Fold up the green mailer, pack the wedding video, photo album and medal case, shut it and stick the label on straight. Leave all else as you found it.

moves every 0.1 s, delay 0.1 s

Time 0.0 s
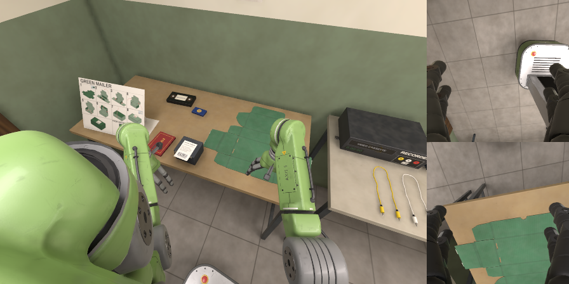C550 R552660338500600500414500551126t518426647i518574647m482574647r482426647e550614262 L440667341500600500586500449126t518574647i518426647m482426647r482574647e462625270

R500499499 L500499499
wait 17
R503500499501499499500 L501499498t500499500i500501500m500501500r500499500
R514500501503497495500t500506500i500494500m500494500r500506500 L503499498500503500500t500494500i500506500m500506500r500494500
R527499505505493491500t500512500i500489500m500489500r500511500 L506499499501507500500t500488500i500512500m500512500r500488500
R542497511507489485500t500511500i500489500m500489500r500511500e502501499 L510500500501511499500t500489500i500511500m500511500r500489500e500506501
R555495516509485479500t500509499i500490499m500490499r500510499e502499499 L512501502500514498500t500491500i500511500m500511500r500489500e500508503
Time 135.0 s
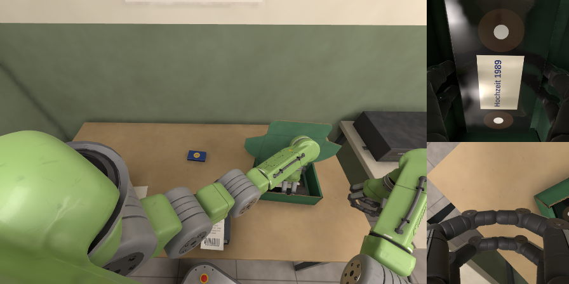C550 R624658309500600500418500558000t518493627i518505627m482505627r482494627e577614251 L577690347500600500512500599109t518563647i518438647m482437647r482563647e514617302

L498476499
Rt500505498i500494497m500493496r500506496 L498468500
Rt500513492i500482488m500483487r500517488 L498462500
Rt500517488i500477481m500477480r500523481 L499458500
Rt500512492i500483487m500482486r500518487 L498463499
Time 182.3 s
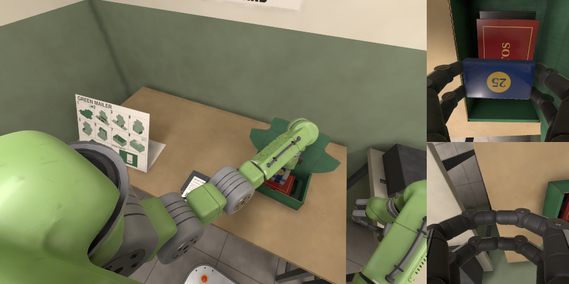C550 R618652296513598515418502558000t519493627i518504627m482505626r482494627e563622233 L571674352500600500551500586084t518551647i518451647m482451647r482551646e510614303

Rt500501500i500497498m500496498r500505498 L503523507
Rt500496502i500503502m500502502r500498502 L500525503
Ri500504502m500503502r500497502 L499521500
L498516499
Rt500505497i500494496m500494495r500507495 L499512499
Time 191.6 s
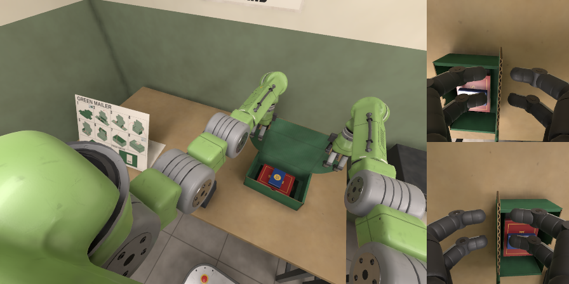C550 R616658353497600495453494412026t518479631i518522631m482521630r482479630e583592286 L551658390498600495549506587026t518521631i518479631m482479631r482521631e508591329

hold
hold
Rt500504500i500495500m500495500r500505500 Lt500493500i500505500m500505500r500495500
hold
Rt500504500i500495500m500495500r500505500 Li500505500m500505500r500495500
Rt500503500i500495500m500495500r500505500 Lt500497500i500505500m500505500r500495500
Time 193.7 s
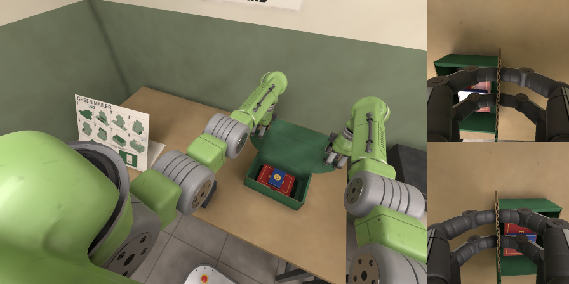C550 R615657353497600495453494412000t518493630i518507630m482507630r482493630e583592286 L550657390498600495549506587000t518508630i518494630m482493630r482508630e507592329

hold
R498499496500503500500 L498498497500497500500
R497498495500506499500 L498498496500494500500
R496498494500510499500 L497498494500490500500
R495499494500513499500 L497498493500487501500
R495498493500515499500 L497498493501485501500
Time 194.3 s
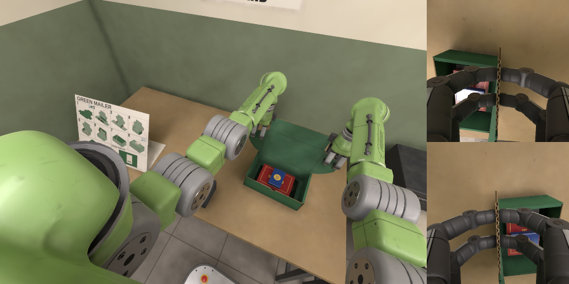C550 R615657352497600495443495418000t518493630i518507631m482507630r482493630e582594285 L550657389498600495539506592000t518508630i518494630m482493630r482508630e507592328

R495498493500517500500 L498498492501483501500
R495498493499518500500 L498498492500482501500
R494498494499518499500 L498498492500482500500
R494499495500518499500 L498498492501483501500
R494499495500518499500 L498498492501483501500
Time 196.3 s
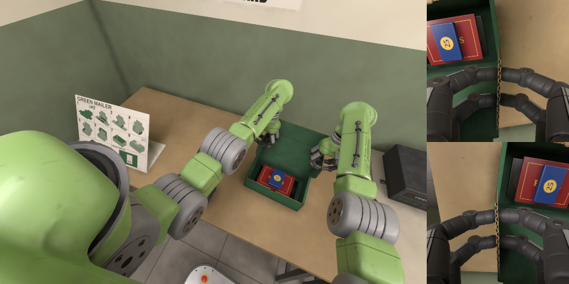C550 R604657349498600497407500537000t518493630i518507631m482507630r482493630e575602280 L553657379498600496421501561000t518508630i518494630m482494630r482508630e506595320

R495499500500513499500 L501499496501488500500e502505500
R496500497502509499500 L500500495503492499500e498510496
R495500495504505498500t501516486r500527479 L498501493505496497500
R494502491507503496500 L495502489508499495500
R493503488510501494500 L493504487511500494500
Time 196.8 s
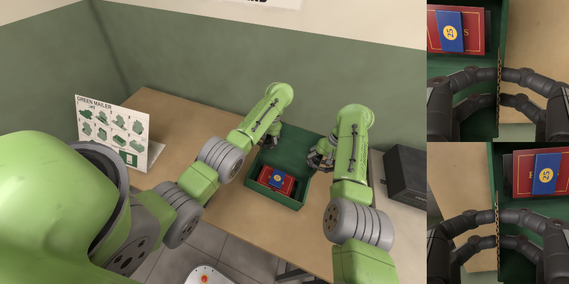C550 R602658348501600501415500553000t519493630i518507631m482507630r482493630e573605277 L553657376502600502412501547000t518508630i518494630m482494630r482508630e504600316

R492506486513500492500 L492507485513500493500
R491508485514500491500 L491509484515500492500
R491509485515500491500 L491510485516500491500
R492511486515499491500 L492512486516500491500
R492512486515499491500 L492513487516501491500
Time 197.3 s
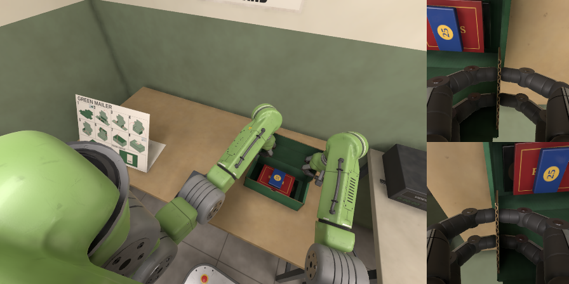C550 R598661343516595527415499553000t519493630i518507631m482507631r482493631e564624259 L550661370517595527412502548000t518508630i518494630m482494630r482508630e492618299

R493513487515499491500 L492514488516501491500
R493514488515499490500 L493515489516501492500
R494515489515499490500 L493516490516501492500
R494516489515499490500 L494517490517501492500
R495517490516500490500 L494518491517500492500
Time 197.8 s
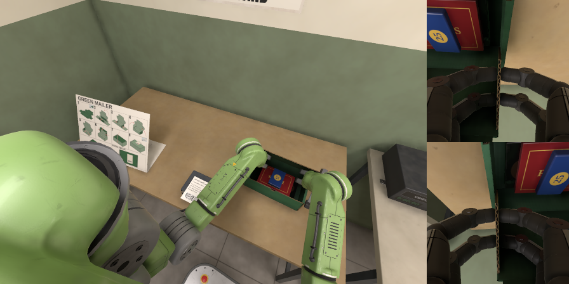C550 R596668337530579553414499551000t520493630i518507631m482507631r482493631e555639236 L546668365531579552413501550000t518508630i518494630m482494630r482508630e476633280

R495518491516500490500 L495519492516500491500
R496517492515500491500 L495518493516500491500
R497516494514500492500 L496517495514500492500
R497514495512500493500 L497515496512500494500t500485489
R498511496509500495500 L497512496509500495500
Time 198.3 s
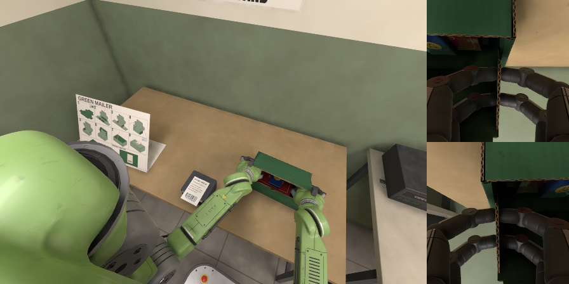C550 R594676334542556572414500550000t520493630i518507631m482507631r482493631e548645216 L545676363542556571414501550000t518508630i518494630m482493630r482508630e463640266

R498507497506500497500 L498508497506500496500
R499504499503500498500
L499502499
hold
hold
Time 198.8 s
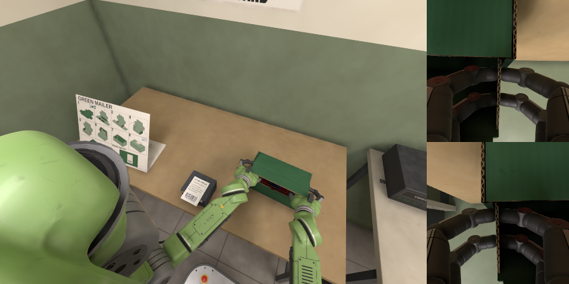C550 R594679333544549576413500550000t520493630i518507631m482507631r482493631e547646211 L544678362544549575414501550000t518508630i518494630m482494630r482508630e460642263

Rt499509494i500485490m500485490r500516490 Lt500492495i500514491m500515490r500485490
Rt500500499i500499500m500499500r500501500 L499500499t500500499i500501500m500501500r500499500
Rt500499500i500501500m500501500r500499500 Lt500501500i500499500m500499500r500501500
Rt500498500i500502500m500502500 Lt500502500i500498500m500498500r500502500
Rt500498500i500502500m500502500r500498500 Lt500502500i500498500m500498500r500502500
Rt500498500i500503500m500502500r500498500 Li500497500m500498500r500502500
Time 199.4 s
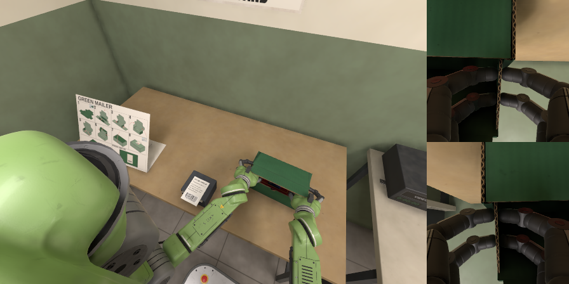C550 R594679333544549576413500550002t519490631i518508631m482508631r482491631e547646211 L544678362544549575414501550002t518510630i518492630m482492631r482510631e460642263

Rt500491501i500509500m500509500r500491500 Lt500508500i500491500m500491500r500508500
Rt499484500i500514500m500514500r500484499 Lt500514500i500486500m500486500r500513500
Rt499487499r500488499 Lt500510500r500511500
Rt499494499r500494500
Rt500501500r500499500
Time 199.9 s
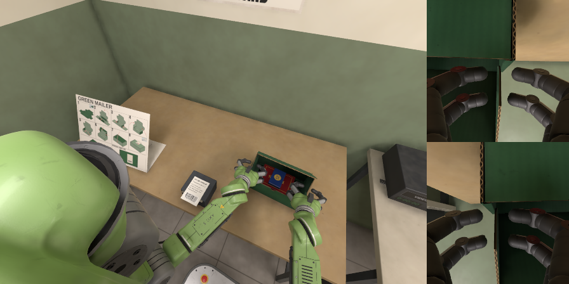C550 R594679333544549576413500550030t518475631i518521631m482522631r482477630e547646211 L544678362544549575414501550028t518523630i518479630m482479631r482522631e460642263

hold
Li500499500
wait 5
R500500500 L500500500
L501500501
R500499500
hold
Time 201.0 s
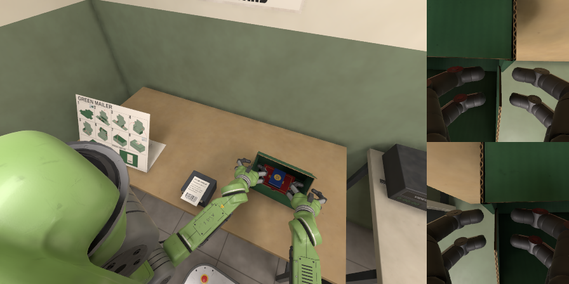C550 R594679334544549576413500550030t518477631i518523631m482523631r482477631e547646212 L545679362544549575414501550030t518523630i518477630m482477631r482523631e460642263

hold
R498498496498500501500 L497497495498500501500
R496496492496500503500 L495495492496500503500
R494493490494500504500 L494494490494500504500
R493492488493500504500 L494492488493500504500
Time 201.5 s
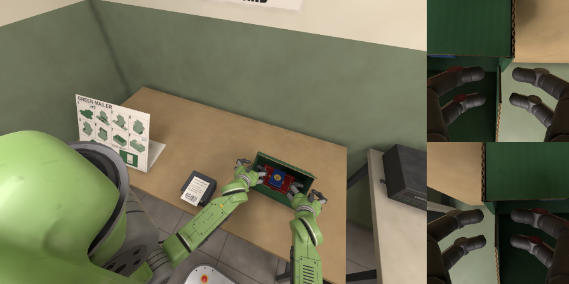C550 R593678332543552574413500550030t518477631i518523631m482523631r482477631e547646211 L543678361543552574414500550030t518523630i518477630m482477631r482523631e460641263

R493492488493500504500 L493493487493500504500
R493493488493500504500 L493493488493500504500
R494493488492500504500 L493493490492500504500
R496493489492500504500 L492493491492500504500
R501494489492500505500 L490493495492500505500
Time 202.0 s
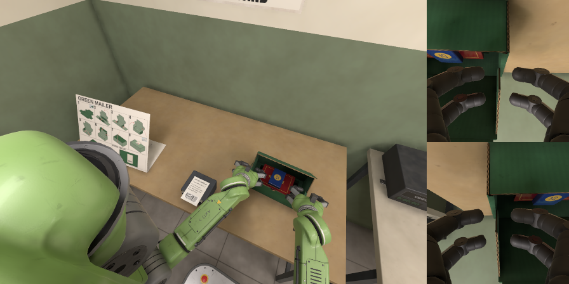C550 R589675326538565566413500550030t518477631i518523631m482523631r482477631e547644210 L540675355539565566414501550030t518523630i518477630m482477631r482523631e459638262

R506495488492500505500 L486494499492500505500
R510495486490501505500 L483495503491500506500
R513494485489501506500 L481495504489500506500
R514494486490500506500 L481494504490500506500
R512495488491500505500 L484495504492500505500
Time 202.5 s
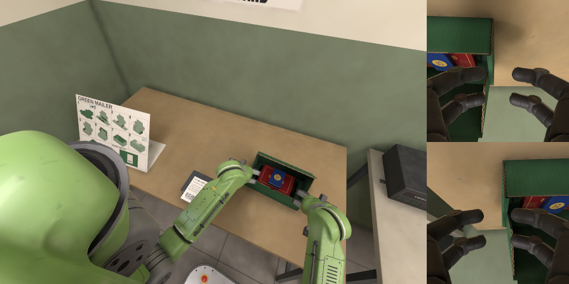C550 R593672319532578554414500551030t518477631i518523631m482523631r482477631e548642215 L532672354532578553414501550030t518523630i518477630m482477631r482523631e462635264

R506496493495500503500 L490497502495500503500
R501498497498500501500 L496498500
hold
hold
R494496499499497498500t500504500i500497500m500496500r500503500 L500499500499505501500t500503500i500497500m500497500r500503500
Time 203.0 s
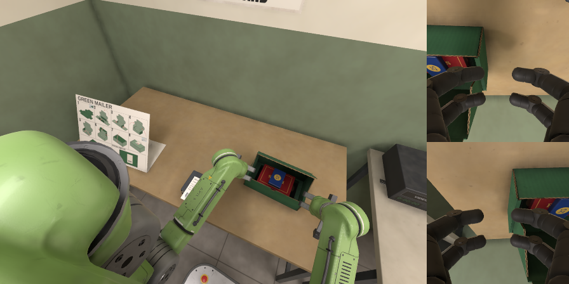C550 R596671315527584547413500550030t518477631i518523631m482523631r482477631e549641218 L527671355528584547414501550030t518523630i518477630m482477631r482523631e463634266

R486491499497492496500t500506500i500494500m500494500r500505500 L501499502499511501500t500508501i500492500m500492500r500508500
R478486498496487493500r500505500 L501498503498517502500t500511505i500487507m500487507r500513506
R471481497495483491500t500503500i500494500m500494500r500505500 L501498504497523503500t500513511i500484514m500483514r500514513
R465476497493480489500t500502500i500494500m500494500r500505500 L501496506497528503500t500516514i500487513m500487513r500513513
R461474497492477487500t500502500i500494500m500494500r500505500 L501496506497530503500t500516510i500483508m500483508r500518509
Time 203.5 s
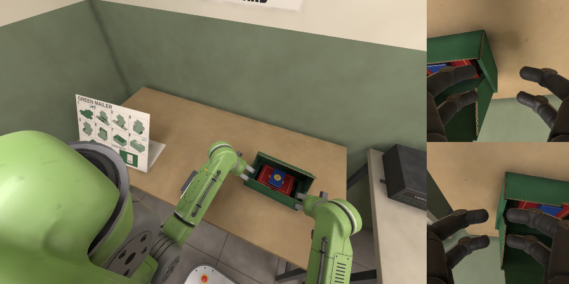C550 R587665315527584547406512533018t518483631i518517631m482517631r482482631e548640216 L528671356535586536429500570055t518535636i518464638m482463638r482536638e466633270

R459473497492475487500t500503500i500494500m500494500r500505500e500498504 L502497506497531503500t500516505i500482504m500483504r500519504
R459473497492475487500t500504500i500494500m500494500r500505500 L503497507497532503500t500517501i500481501m500481501r500520501
R460472502491475487500t500504500i500494500m500494500r500505500 L503496507496532503500t500517500i500484500m500484500r500516500
R464474508491475487500t500504499i500494499m500494499r500505500 L503496507496532504500
R470477517491475487500t500505499r500505500 L504498510497532504500
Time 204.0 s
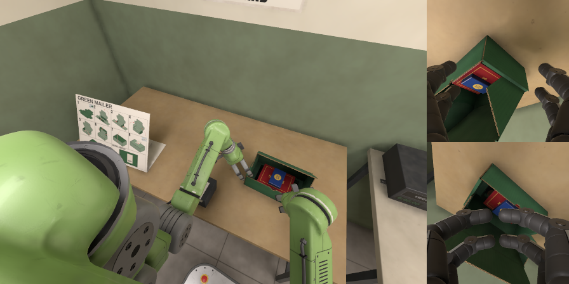C550 R566650314527584546408537487005t518487631i518508631m482508631r482489631e548637219 L530669359543590506480503598110t518563647i518437647m482437647r482564647e472629287

R475480526492475487500t500504500r500505500 L508500515498531504500
R481482535492476487500t500504500i500499500 L514505525498530504500
R486484540492477488500t500505500 L518508534499529504500
R490486537493479490500t500501499i500497499m500496498r500504498 L520509536500525503500
R492488531495482491500t500502498i500495497m500495497r500505497 L518508533501519503500
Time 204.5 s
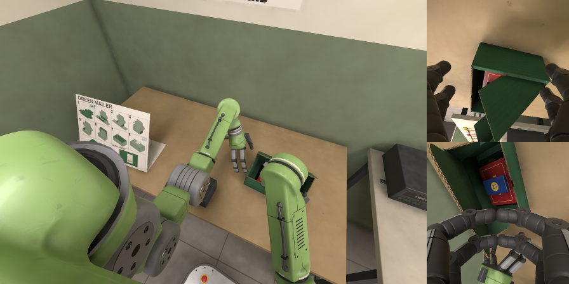C550 R553640330528585545436551442000t518493631i518506631m482506632r482493632e545632239 L535671370532592478539508592120t518568647i518432646m482432647r482568647e484618313

R493491521497487493500i500495497 L514505524502513502500
R495493512498492496500r500505497 L509503515502508501500
R497496504499496498500 L504501506502504501500
R499498500
Rt500502499
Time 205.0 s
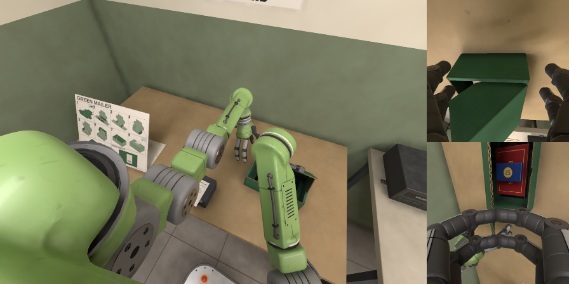C550 R550636340527585545457552427000t518492631i518505631m482506631r482494631e542627250 L541674381523593472559510580120t518568647i518432646m482432647r482568647e494605329

Rr500504498
hold
Rt500501499i500497498m500496498
hold
R501499498
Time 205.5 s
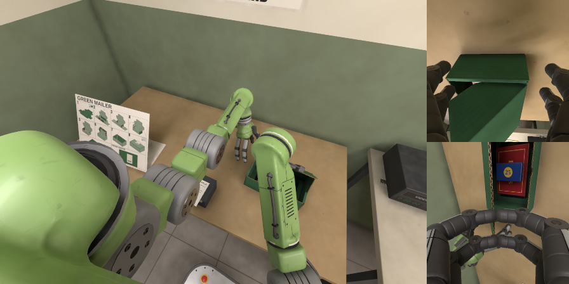C550 R550636341527585545457553427000t518492631i518505631m482506631r482494631e542627250 L541674381523593473559509580120t518568647i518432646m482432647r482568647e494605329

Rm500497497r500503497
hold
Rr500503498
Rm500497498
R502502501 L502502496
R504507506500500501500 L507506493
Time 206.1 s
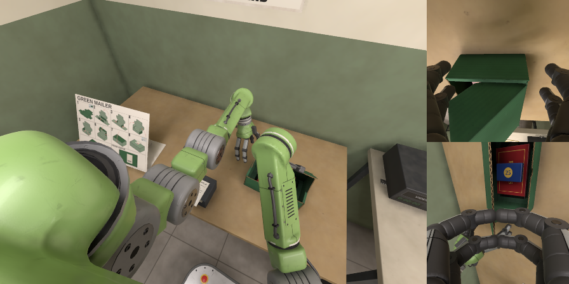C550 R550636341527585545457553427000t518492631i518505631m482506630r482493630e543627250 L541674382523594473559509580120t518568647i518432646m482432647r482568647e494605329

R505509508499500501500r500503498 L511509490
R505508507 L512510490
R504507505 L510512490
R503506504m500498498r500502498 L506511492
R502505502501500500500t500501499 L502509494
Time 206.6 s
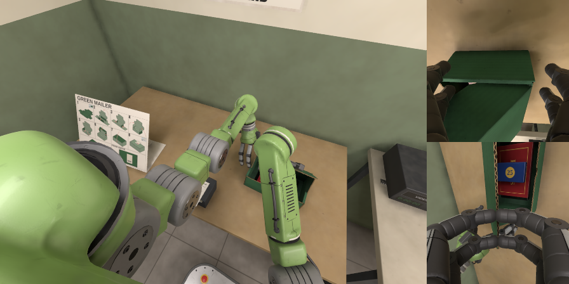C550 R552640345527586544456551426000t518492631i518505631m482506630r482493630e543628252 L546680378522594473559509580120t518568647i518432646m482432647r482568647e496607327

R500504499502500499500m500498499r500502499 L500509495
R500505498503500498500m500497499 L499509495
R500506498503499498500 L499509496
R500506498502499499500t500501499 L499510495
R500507499502500499500 Lm500502501
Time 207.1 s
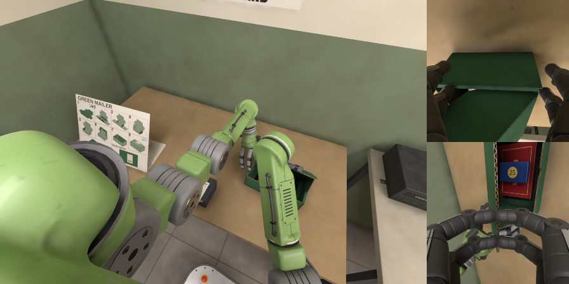C550 R553642346528583547458555428000t518492630i518504629m482505629r482493630e544630251 L547684377523593472559509580120t518568647i518432646m482430646r482568647e497608328

R500507499503500498500i500498500
R500507499503500498500m500498500 Lm500504502
R500507499502500499500i500499500
R500507499502500499500 Lm500504502r500498500
R500508499502500498500 L500508497m500504502r500497501
